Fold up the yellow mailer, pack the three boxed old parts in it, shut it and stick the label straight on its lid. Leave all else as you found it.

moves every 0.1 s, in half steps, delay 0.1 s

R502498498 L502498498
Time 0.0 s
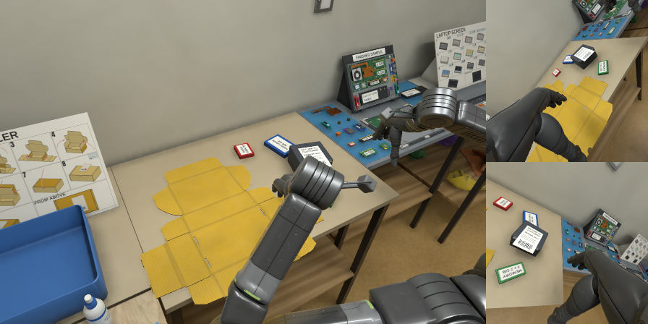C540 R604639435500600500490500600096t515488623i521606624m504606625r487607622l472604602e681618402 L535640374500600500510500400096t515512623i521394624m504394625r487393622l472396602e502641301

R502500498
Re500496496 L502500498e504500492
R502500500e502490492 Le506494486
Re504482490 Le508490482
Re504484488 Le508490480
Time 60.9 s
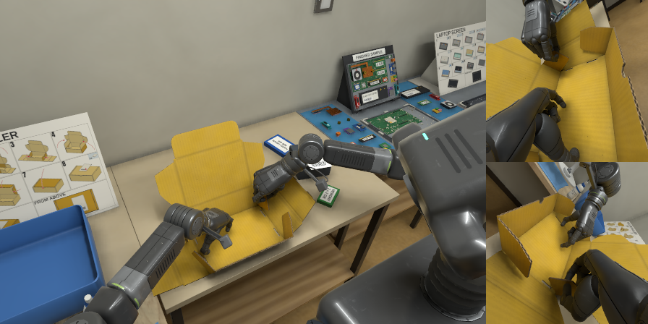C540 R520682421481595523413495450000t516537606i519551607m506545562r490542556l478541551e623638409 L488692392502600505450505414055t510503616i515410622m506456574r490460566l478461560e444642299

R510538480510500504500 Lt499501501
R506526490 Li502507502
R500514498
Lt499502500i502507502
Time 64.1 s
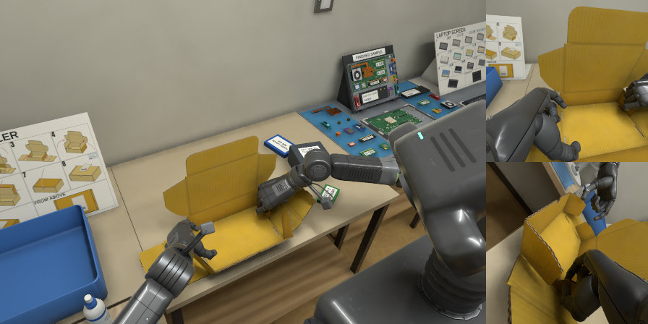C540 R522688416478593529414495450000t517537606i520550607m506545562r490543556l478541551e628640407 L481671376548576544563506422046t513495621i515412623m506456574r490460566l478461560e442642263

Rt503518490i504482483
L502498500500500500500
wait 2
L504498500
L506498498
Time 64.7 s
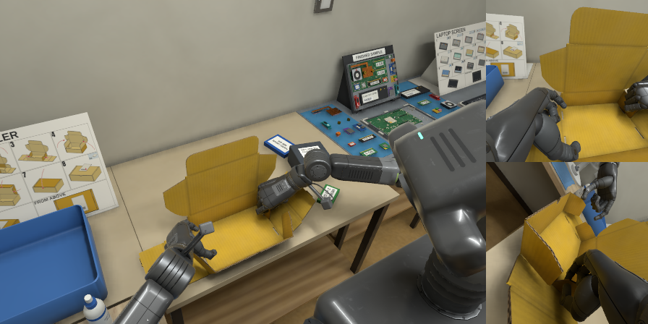C540 R522688416478593529414495450000t517537606i520550607m506545562r490543556l478541551e628640407 L481671375548576545563506423046t513495621i515412623m506456574r490460566l478461560e442642262

hold
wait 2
Lt501502500i500497499m500500501
Lt502512500i501485497m500497509r499500503l501500502
Lt502527496i503472493m498472535r498490530l500499518
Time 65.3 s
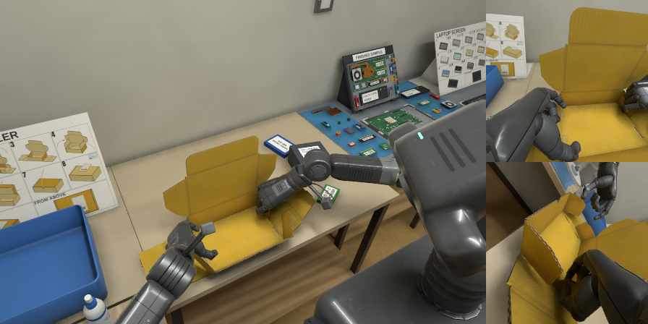C540 R522688416478593529414495450000t517537606i520550607m506545562r490543556l478541551e628640407 L481671375548576545563506423051t514498621i515408622m506456576r490460566l479461560e442643262

Lt501534490i505469490m498440539r495453549l496476542
Lt499529486i505472487m498425525r496417536l491436538
Lt500517489m500436501r499419510l488417508
Ll494436484
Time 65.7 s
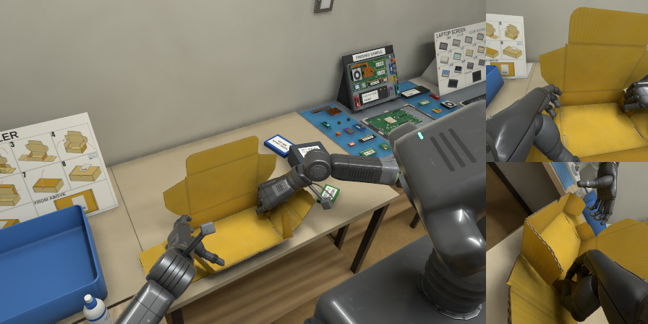C540 R522688416478593529414495450000t517537606i520550607m506545562r490543556l478541551e628640407 L481671375548576545563506423096t514532611i520375611m504392616r486402616l473423607e442642262

Lt501503497m500486494r502482491l499470479
Ll501491490
L500512494498500498500m500499499
Rt503518491i505482482 L494536486496502498500t500500499
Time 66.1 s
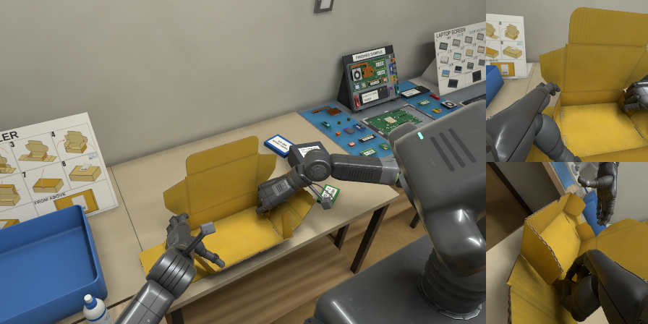C540 R522688416478593529414495450000t517537606i520550607m506545562r490543556l478541551e628640407 L481671375548576544563505423096t515536607i521370607m504370608r488370605l469376585e442642262

L496546488496502498500r500499500
L500538498
L506526510
L508518516
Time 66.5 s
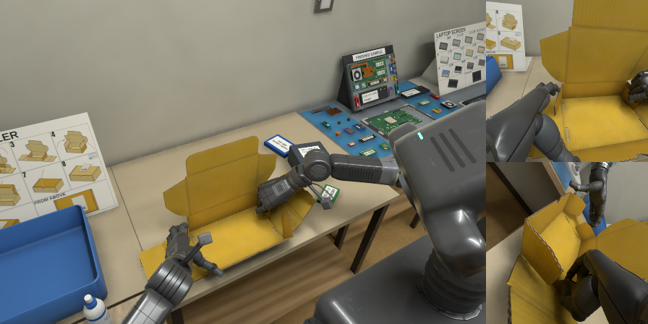C540 R522688416478593529414495450000t517536606i519550607m506545562r490543556l478541551e628640407 L481680374549576543563503422096t515536606i521370607m504370608r488369605l469376584e444645261

L508510514
hold
hold
hold
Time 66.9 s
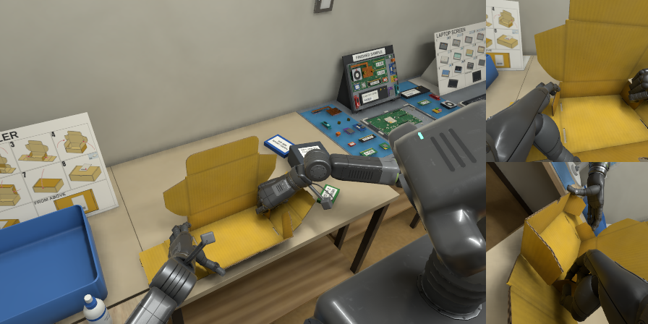C540 R522688416478593529414495450000t517536606i519550607m506545562r490543556l478541551e628640407 L482681376549576543563503422096t515537606i521370607m504370608r488369605l469376584e444647263

Le494486502
Le486474506
Li499501500e484466508
Lt500499501e484468510
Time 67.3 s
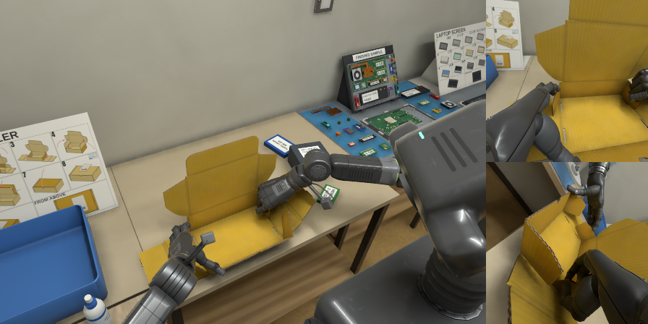C540 R522688416478593529414495450000t517536606i519550607m506545562r490543556l478541551e628640407 L482681376549576543563503422096t515537606i521370607m504369608r488369605l469376584e443644263

Le486468510
Rt503517492i505481481 Le488474508
Lt499499501
hold
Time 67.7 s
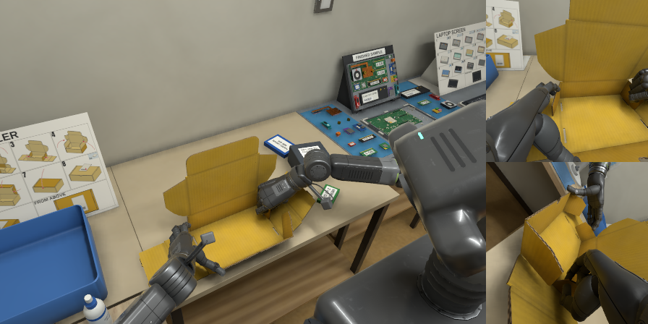C540 R522688416478593529414495450000t517536606i519550607m506545562r490543556l478541551e628640407 L481681376549576543563503422096t515537606i521370607m504369608r488369605l469376584e440637265

hold
L500502500
L500506500i499501501
L504510502500498500500
L510512506500494500500
